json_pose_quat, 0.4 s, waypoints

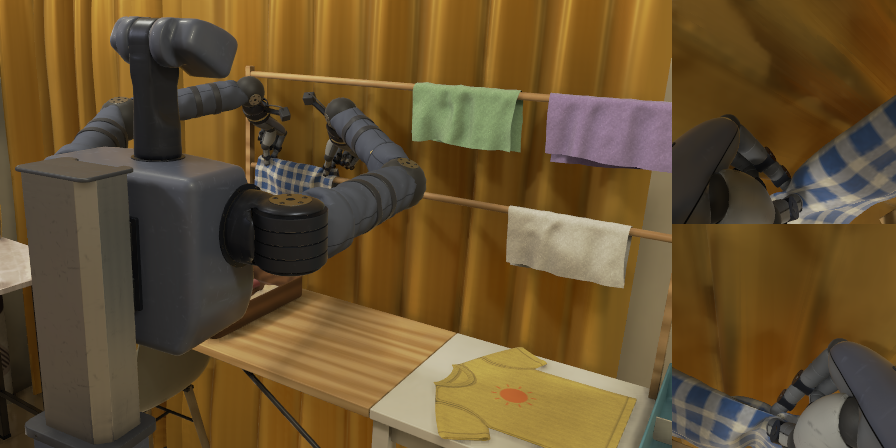R 718 51 350, 10 46 -88, 99 -12 5, 0, tips 14 38 124, 17 53 125, 7 45 63, -10 43 56, -22 42 51. L 739 238 351, 8 22 -97, -99 11 -6, 0, tips 15 -38 124, 16 -53 126, 7 -44 67, -10 -42 59, -21 -41 54. Base. Camera -715 -689 680, 86 43 -28, 46 -89 4
{"right": {"position": [0.718, 0.051, 0.350], "rotation": [0.142, -0.720, -0.650, -0.199], "gripper": 0.000, "thumb": [0.014, 0.038, 0.124], "index": [0.017, 0.053, 0.125], "middle": [0.007, 0.045, 0.063], "ring": [-0.010, 0.043, 0.056], "little": [-0.022, 0.042, 0.051]}, "left": {"position": [0.739, 0.238, 0.351], "rotation": [0.103, -0.664, 0.739, 0.054], "gripper": 0.000, "thumb": [0.015, -0.038, 0.124], "index": [0.016, -0.053, 0.126], "middle": [0.007, -0.044, 0.067], "ring": [-0.010, -0.042, 0.059], "little": [-0.021, -0.041, 0.054]}, "base": [0.000, 0.000, 0.000]}

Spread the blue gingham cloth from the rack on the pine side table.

{"right": {"position": [0.718, 0.051, 0.352], "thumb": [0.016, 0.049, 0.120], "index": [0.019, 0.042, 0.122], "little": [-0.021, 0.041, 0.051]}, "left": {"position": [0.738, 0.238, 0.351], "rotation": [0.101, -0.664, 0.739, 0.056], "thumb": [0.016, -0.047, 0.121], "index": [0.018, -0.040, 0.121], "middle": [0.007, -0.044, 0.065], "ring": [-0.010, -0.042, 0.058], "little": [-0.021, -0.041, 0.052]}}
